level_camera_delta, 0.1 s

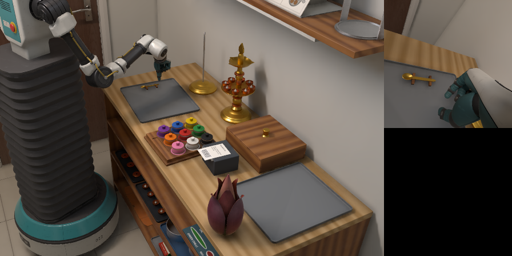R -148 1026 2001, 0 100 0, 8 0 100, 10, tips 15 29 125, 15 64 125, 6 44 74, -10 40 66, -21 39 59. Base. Camera 1924, 1 56 83, 100 -2 0

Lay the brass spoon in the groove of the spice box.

R487501528500479500501t500500500i500501500m500500500r500500500l500500500 B500500500
